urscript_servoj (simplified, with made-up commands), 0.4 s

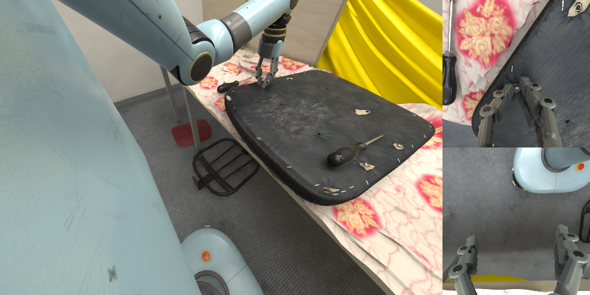R joints -24 0 133 0 -106 0, 217 -242 744, 0 0 -100, 0 100 0, 104. L joints 37 22 69 19 -105 -167, 546 425 818, 0 0 -100, 37 -93 0, 10. Torso joints 434. Camera 116 63 1104, 34 52 -78, 83 -55 0
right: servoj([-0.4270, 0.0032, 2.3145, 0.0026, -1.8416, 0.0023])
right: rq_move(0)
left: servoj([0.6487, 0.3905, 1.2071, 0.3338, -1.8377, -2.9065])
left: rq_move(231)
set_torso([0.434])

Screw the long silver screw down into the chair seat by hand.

left: servoj([0.6459, 0.3895, 1.2113, 0.3335, -1.8381, -2.7824])
left: rq_move(213)
